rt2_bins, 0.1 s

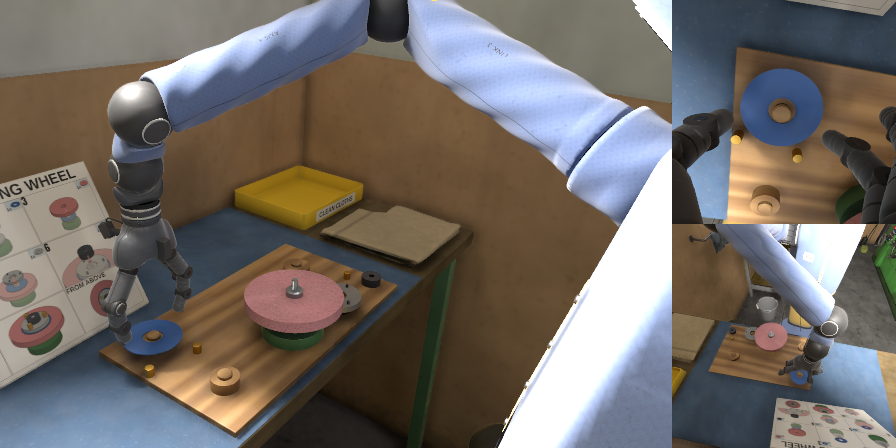R 773 84 80, 0 -1 -100, 24 -97 1, 114, tips 0 -61 177, 15 100 173, -15 51 178. Base. Camera 55 511 632, 56 -72 -42, -76 -64 7

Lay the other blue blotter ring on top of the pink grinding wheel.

0 129 128 128 128 128 128 69 128 128 128 128 128 128 128 128 128 128 128 128
